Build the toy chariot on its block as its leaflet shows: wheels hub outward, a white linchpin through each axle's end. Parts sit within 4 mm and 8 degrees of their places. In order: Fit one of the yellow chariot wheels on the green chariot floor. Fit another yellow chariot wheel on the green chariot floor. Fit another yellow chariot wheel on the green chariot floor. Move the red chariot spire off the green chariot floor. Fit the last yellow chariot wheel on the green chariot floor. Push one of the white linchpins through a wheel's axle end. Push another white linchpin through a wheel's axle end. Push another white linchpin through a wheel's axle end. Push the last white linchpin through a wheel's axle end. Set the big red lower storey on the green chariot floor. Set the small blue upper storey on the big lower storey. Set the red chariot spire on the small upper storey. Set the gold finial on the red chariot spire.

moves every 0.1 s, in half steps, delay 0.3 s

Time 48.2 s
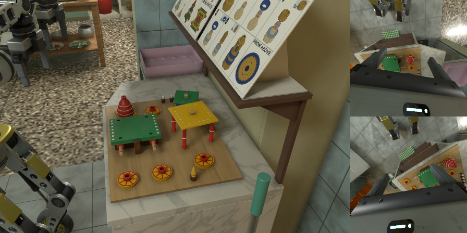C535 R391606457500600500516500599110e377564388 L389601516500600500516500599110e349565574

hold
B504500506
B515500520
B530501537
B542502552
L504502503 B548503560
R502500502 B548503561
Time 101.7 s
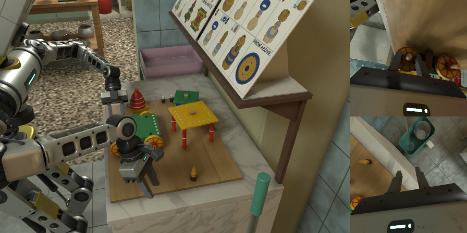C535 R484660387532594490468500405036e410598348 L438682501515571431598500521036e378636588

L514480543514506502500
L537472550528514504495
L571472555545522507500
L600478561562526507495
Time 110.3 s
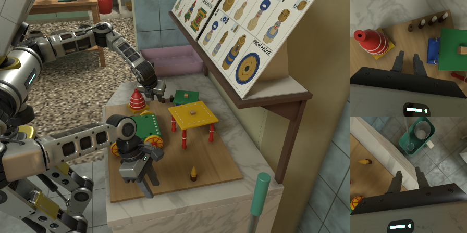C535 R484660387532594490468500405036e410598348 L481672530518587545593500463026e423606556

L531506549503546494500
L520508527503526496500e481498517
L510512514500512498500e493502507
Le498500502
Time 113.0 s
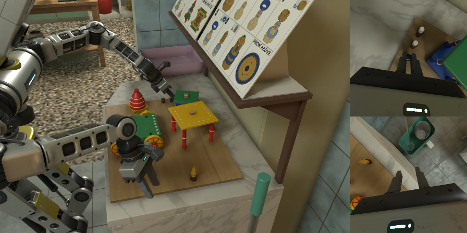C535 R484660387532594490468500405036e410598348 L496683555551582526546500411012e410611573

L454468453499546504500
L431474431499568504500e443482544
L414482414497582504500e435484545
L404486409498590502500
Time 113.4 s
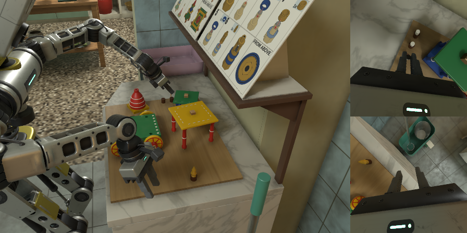C535 R484660387532594490468500405036e410598348 L495676552552582523540500408012e408608576

L400488408498592502500
L398490408498592500500
L396492408498592498500
L396492410498592500500e476500513
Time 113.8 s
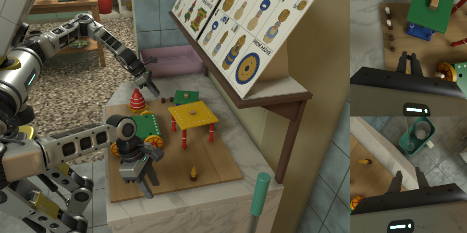C535 R484661387532594490468500405036e410598348 L478672536555583491484500401012e394606585

L396492412498590500500e493496503
L406492423496580499500
L420496438498566502500
L447504460498544502500
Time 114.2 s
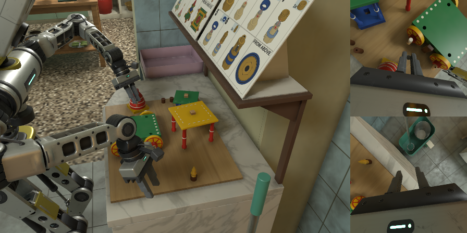C535 R484660387532594490468500405036e410598348 L456669516538583459426501432012e386606589

L473514478498524502500
L489516490500510502500
L498512498
L500508500
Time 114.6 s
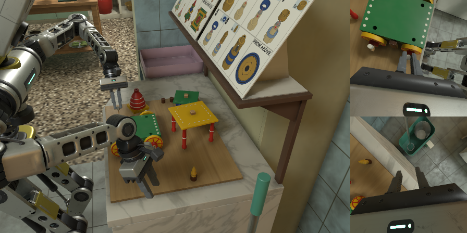C535 R484660387532594490468500405036e410598348 L439668503515582445403500474012e387607588

hold
hold
hold
hold
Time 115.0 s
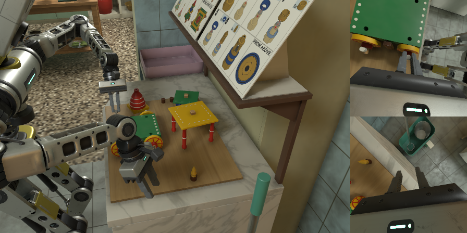C535 R484660387532594490468500405036e410598348 L438671502512582444402499479012e389608588

L502502502500500498500
L502506502
L500508500
L500508500
L500510500
L500510500
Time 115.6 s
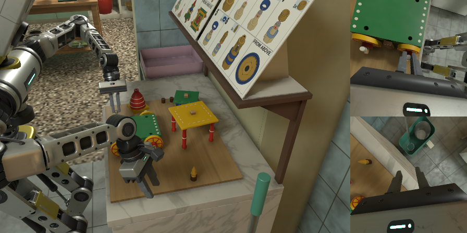C535 R484660387532594490468500405036e410598348 L438672502513582444402500479012e389608588

L500510500
L500510500
L500510500
L500510500
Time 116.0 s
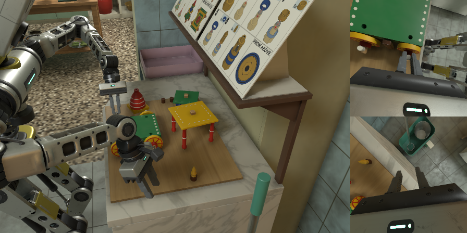C535 R484660387532594490468500405036e410598348 L438674502513582444402500478012e389609588

L500510500
hold
L500504500
hold
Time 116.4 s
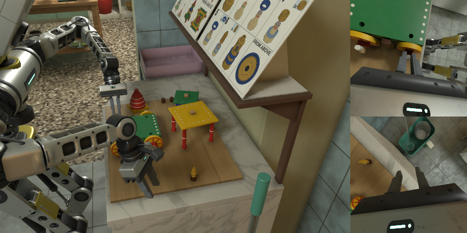C535 R484660387532594490468500405036e410598348 L438676502513582444402500478012e390610587

L500500500
hold
L500500500500500500510
L500500500500500500507
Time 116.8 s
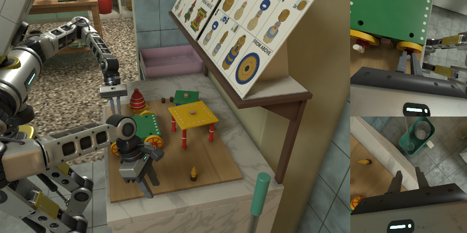C535 R484660387532594490468500405036e410598348 L438677502513582444402500478012e390610587

hold
hold
hold
hold
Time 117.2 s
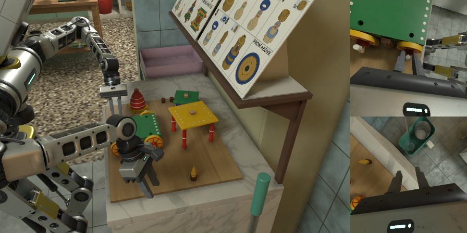C535 R484660387532594490468500405036e410598348 L438677502513582444402500478019e390610587

L499486506
L502472514
L520468529502496500500
L546474543504490501500
L574490560506484501500e507488495
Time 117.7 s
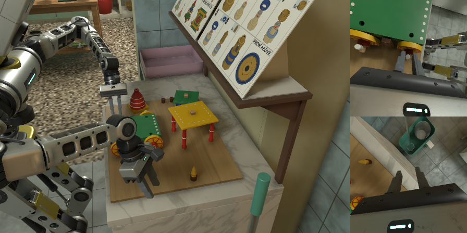C535 R484660387532594490468500405036e410598348 L438675503512582444402500478019e389610588

L596504573506478501503e518490490
L608508579508476503500
L610504579508476503503
L608504579508476503500
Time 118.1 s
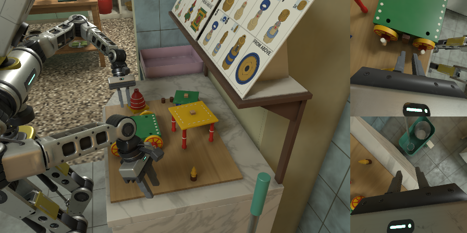C535 R484660387533594490468500405036e410598348 L450671514517584448405501470019e388608588

L607506581508476503500
L609508581508476503500
L608506579508476503500
L600504574508478503500e562508449
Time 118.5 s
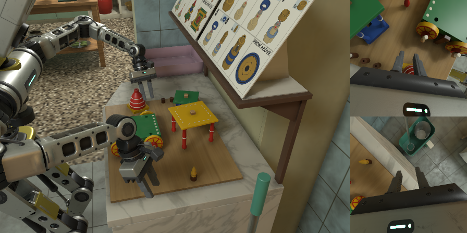C535 R484660387533594490468500405036e410599348 L473672531523587456412500453025e395608584

L591502568508478503500e563508441
L575502556506482501500
L557506541504488501500
L537508526502492500500
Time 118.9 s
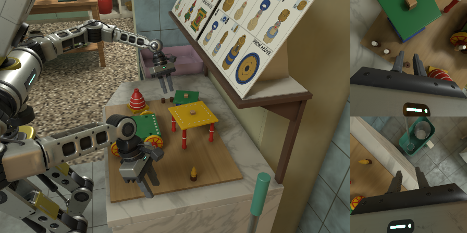C535 R484660387533594490468500405036e410598348 L495673548527589464420499439025e408610575

L519512511502494500500
L507510505
hold
hold
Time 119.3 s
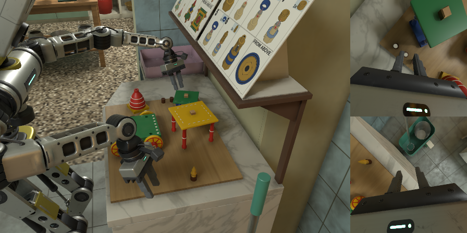C535 R484660387532594490468500405036e410598348 L505674555528590468426499433025e418614564

L502514498
L502528498
L502536498
L502534500
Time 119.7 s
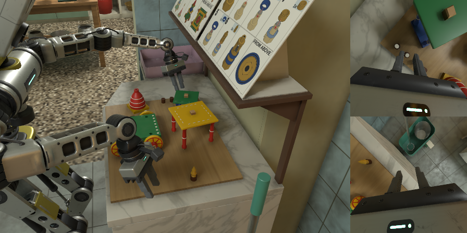C535 R484660387533594490468500405036e410598348 L506675556529590469426500432025e419615562

L502526498
L502516498
L500508500
hold
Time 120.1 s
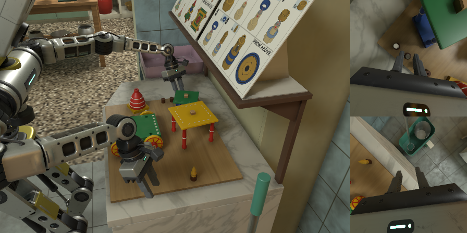C535 R484660387532594490468500405036e410598348 L506683555529590469426500432025e421619560

hold
L500500500502500500475
hold
L500500500500500500500
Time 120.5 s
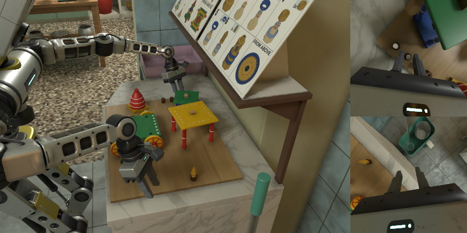C535 R484660387532594490468500405036e410598348 L506684555529590469426500432025e421620560

hold
L500500500
hold
hold
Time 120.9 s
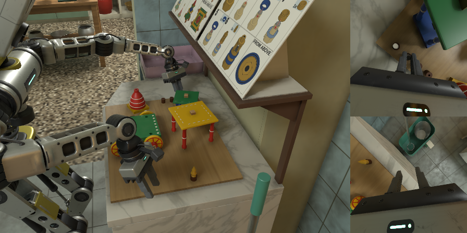C535 R484660387532594490468500405036e410598348 L506684555529591469426500432012e421620560

L500490500
L500480500
L500470500
L496468497
L478472483500504502500
L457478463502508502500
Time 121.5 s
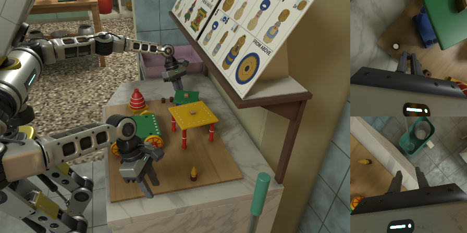C535 R484660387532594490468500405036e410598348 L506682555529591469427500432012e421619560

L438484440502510502500
L425488420502512502500
L427484404500514502500e465460531
L437472394498516500500
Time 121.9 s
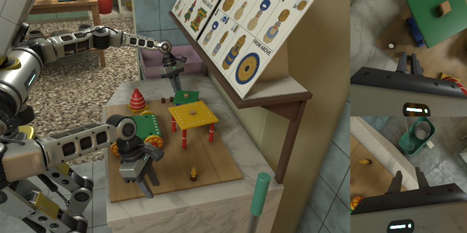C535 R484660387532594490468500405036e410598348 L502676551527591469425500434012e416613567

L452462388498516498500
L462456385498516498500
L465458384498516498500
L459466385498516498500
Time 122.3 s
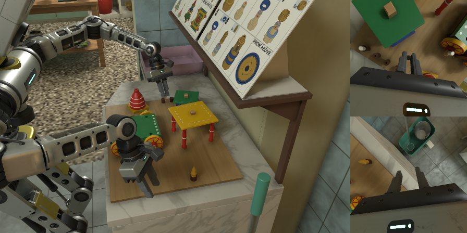C535 R484660387532594490468500405036e410598348 L488672532524591467419501442012e409605574

L450476385498516498500e521470469
L446484387498516500500e524468461
L446494385500516500500e529476454
L449498383500516500500e535484444
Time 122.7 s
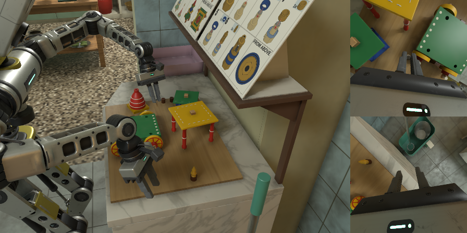C535 R484660387532594490468500405036e410598348 L479663507522591464413502451012e411599570

L449500383498516502500e535486439
L446504385498516502500
L444510389500516502500
L441516392500516502500
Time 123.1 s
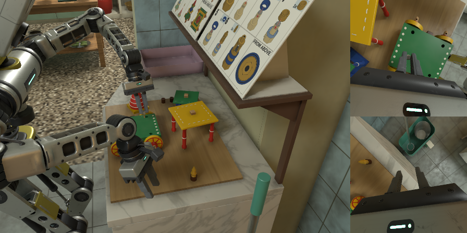C535 R484660387532594489468500405036e410598348 L468661482518590461408503462012e417593560

L447522407500514502500
L460530431500510502500
L476532460500506502500
L489530482
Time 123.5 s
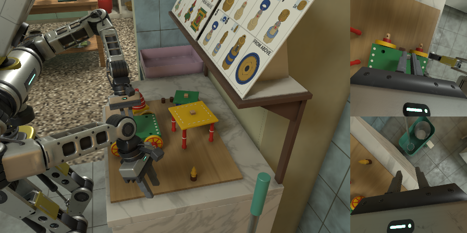C535 R484660387532594489468500405036e410598348 L456663458512591459404501473012e425591544

L497522495
L500514500
L500508500
hold
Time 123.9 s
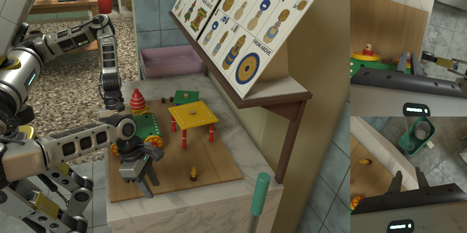C535 R484660387532594490468500405036e410598348 L450670448509591459402500478012e428594535

hold
hold
hold
L502502498
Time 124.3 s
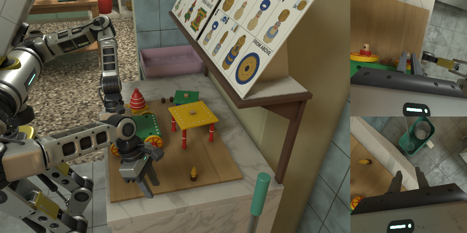C535 R484660387532594490468500405036e410598348 L450672448509591459402500478012e429595535

L502506498
L500510500
L500510500
L500510500
L500510500
L500510500
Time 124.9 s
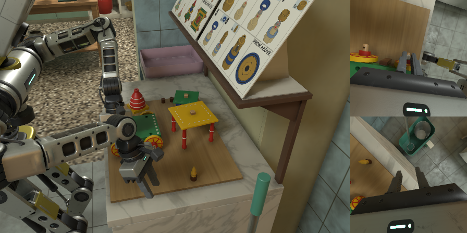C535 R484660387532594490468500405036e410598348 L450673448509591459402500478012e429595535

L500508500
L500508500
L500510500
L500510500
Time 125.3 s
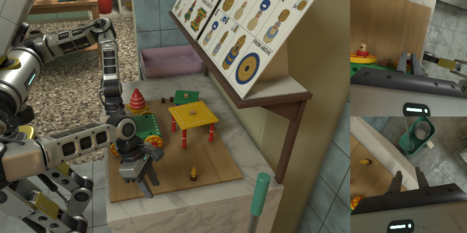C535 R484660387532594490468500405036e410598348 L450675447509591459402500478012e429597534

L502506500
hold
L500502500
hold
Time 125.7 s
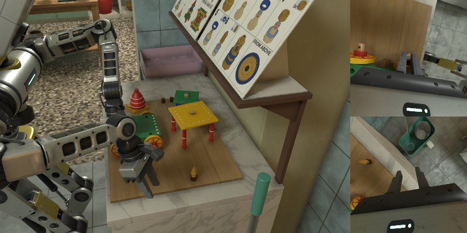C535 R484660387532594490468500405036e410598348 L450677447509591459402500478012e430598534

L500502500500500500510
L500502500500500500507
hold
hold
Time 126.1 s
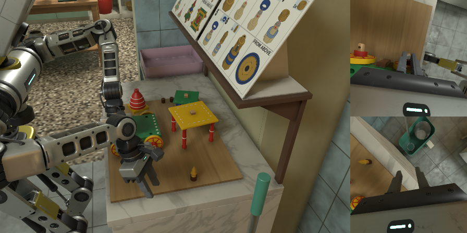C535 R484660387533594490468500405036e410598348 L450677447509591459402500478012e430598534

hold
hold
L499486504e496482501
L501472510e492476511
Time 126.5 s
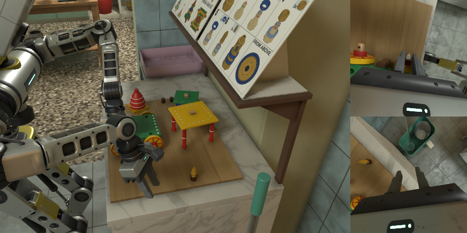C535 R484660387532594490468500405036e410598348 L450677447509591459402500478019e430598534

L507456523498496500500e488476528
L518452539498492500500e483480546
L541464567496486499500
L559480592494480501500
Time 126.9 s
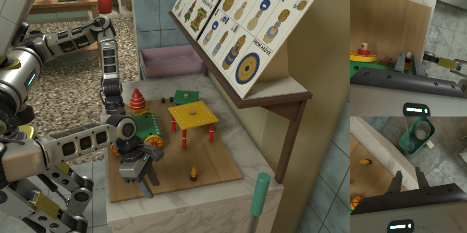C535 R484660387533594490468500405036e410598348 L450674449509591459402500478019e429595535

L567490607494478501500
L569492609494478499500
L567490609496478499500
L564486611496476499503
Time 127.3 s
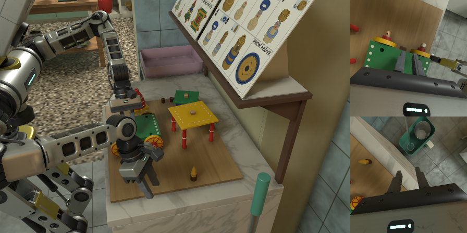C535 R484660387532594490468500405036e410598348 L460667465515589457406499466019e424593548

L562488610496476497500e464508551
L564490611496478497500e469510542
L567492609496478497503e475516535
L567492609494478497504e480518527
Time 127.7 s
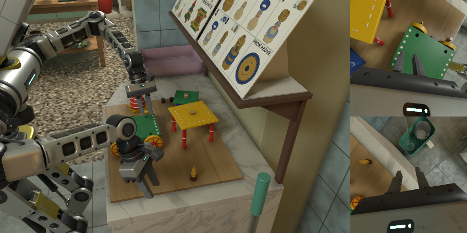C535 R484660387532594490468501405036e410598348 L474664489523587456413498451022e417597563

L567488607494476497500
L567484607494476497500
L567486607494478497500
L567494609496478497500
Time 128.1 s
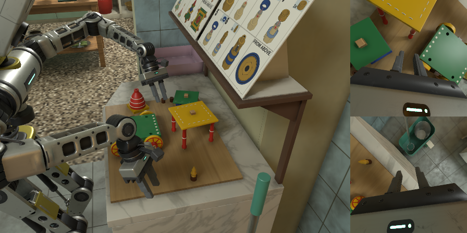C535 R484660387532594490468500405036e410598348 L488662513531585458422497437026e411600571

L567508607499478496500
L566524603501478496500
L559542594503480494500
L553550581503482494500
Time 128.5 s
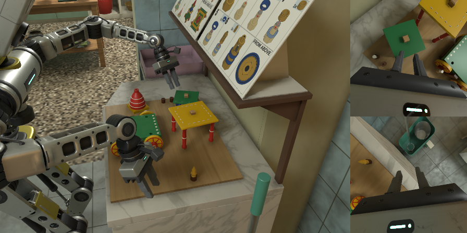C535 R484660387533594490468500405036e410598348 L502660536540583461434496425026e410605573

L538550554503488496500
L524544528502492498500
L512530512
L505518505502498498500
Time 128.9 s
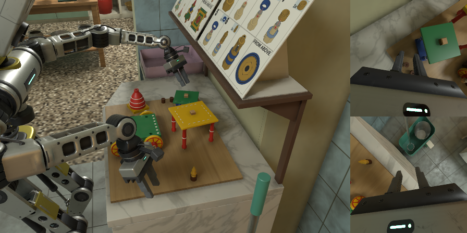C535 R484660387533594490468500405036e410598348 L514669556547582467444498417026e416613567

L504508501
hold
hold
hold
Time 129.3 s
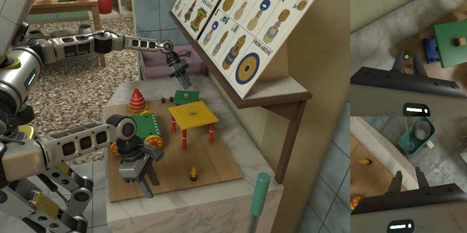C535 R484660387533594490468500405036e410598348 L516675558548582469446500416026e419618562

L502514498
L504528499
L506536499
L504534499
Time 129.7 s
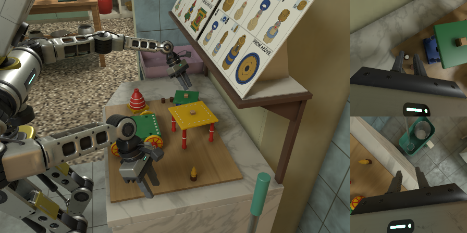C535 R484660387532594490468500405036e410598348 L516675558549582469447500415026e420618562

L502526498
L502516500
hold
hold
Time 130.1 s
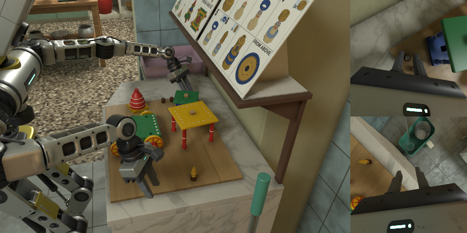C535 R484660387532594490468500405036e410598348 L517682558548582469446500416026e422623558

hold
L500500500500500500474
hold
hold
